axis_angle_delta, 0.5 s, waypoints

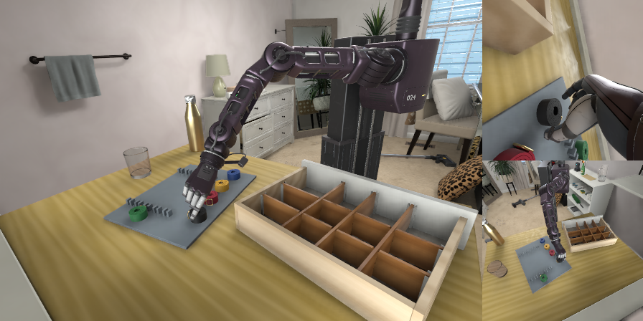R 91 -765 40, -23 -34 -91, 83 -56 0, 39, tips 13 4 105, 13 75 105, 5 37 63, -9 33 56, -18 33 50. Base. Camera 631 -861 391, -85 36 -39, 41 91 -7

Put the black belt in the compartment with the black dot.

position: 0.1 0.0 -0.9; rotation: -0.55 0.75 -0.36 0.1; gripper: 3.0; thumb: 0.0 0.5 0.0; index: 0.0 -1.0 0.0; middle: 0.0 0.0 0.0; ring: 0.0 0.0 -0.1; little: 0.0 0.0 0.0
base: 0.0 0.0 0.0
